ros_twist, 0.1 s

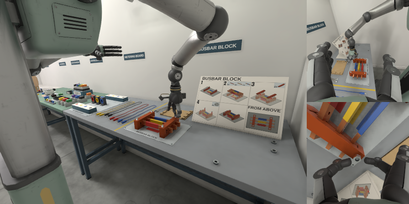R 512 -165 67, 1 0 -100, 70 71 0, 28, tips 0 -24 128, 23 98 133, 0 22 131, -23 98 133. L 388 193 448, 14 -98 -15, -98 -12 -14, 126, tips 0 76 145, 23 -74 147, 0 -74 147, -23 -74 147. Base. Camera -149 -531 387, 75 60 -29, 61 -79 -7

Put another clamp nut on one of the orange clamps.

right_twist: {linear: {x: 0.000, y: 0.000, z: 0.000}, angular: {x: 0.00, y: 0.00, z: 0.00}}
right_gripper: {position: 0.028}
right_thumb: {thumb_x: 0.000, thumb_y: 0.000, thumb_z: 0.000}
right_index: {index_x: 0.000, index_y: 0.000, index_z: 0.000}
right_middle: {middle_x: 0.000, middle_y: 0.000, middle_z: 0.000}
right_ring: {ring_x: 0.000, ring_y: 0.000, ring_z: 0.000}
left_twist: {linear: {x: 0.000, y: 0.000, z: 0.000}, angular: {x: 0.00, y: 0.00, z: 0.00}}
left_gripper: {position: 0.126}
left_thumb: {thumb_x: 0.000, thumb_y: 0.000, thumb_z: 0.000}
left_index: {index_x: 0.000, index_y: 0.000, index_z: 0.000}
left_middle: {middle_x: 0.000, middle_y: 0.000, middle_z: 0.000}
left_ring: {ring_x: 0.000, ring_y: 0.000, ring_z: 0.000}
cmd_vel: {linear: {x: 0.000, y: 0.000}, angular: {z: 0.00}}
